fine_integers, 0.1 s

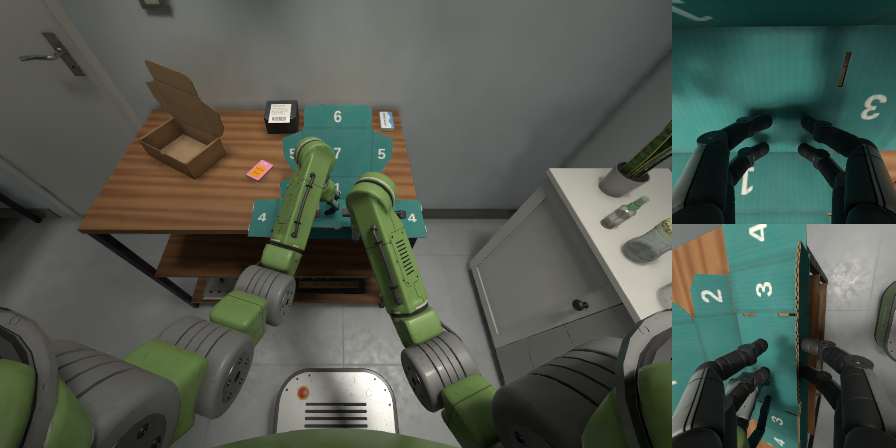R 517 -70 874, 42 -2 -91, -91 3 -42, 36, tips 18 -25 147, 18 26 147, -18 27 147, -18 -25 147. L 611 48 820, 21 0 -98, 3 100 1, 31, tips 18 26 145, 18 -21 144, -18 -25 146, -18 25 146. Base. Head 0 56. Camera 101 -1 1485, 56 0 -83, 0 -100 0
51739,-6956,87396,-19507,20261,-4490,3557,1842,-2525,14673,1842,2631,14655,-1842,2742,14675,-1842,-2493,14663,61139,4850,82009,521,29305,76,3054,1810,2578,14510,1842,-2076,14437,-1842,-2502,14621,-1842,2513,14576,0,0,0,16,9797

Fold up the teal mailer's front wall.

54348,-6971,87224,-19420,20255,-4504,1905,1842,-2497,14707,1842,2051,14496,-1842,2005,14494,-1842,-2523,14671,60887,4805,80875,557,29290,-67,3729,1811,2683,14611,1842,-2676,14637,-1842,-2550,14570,-1842,2569,14574,7,7,2,31,9799
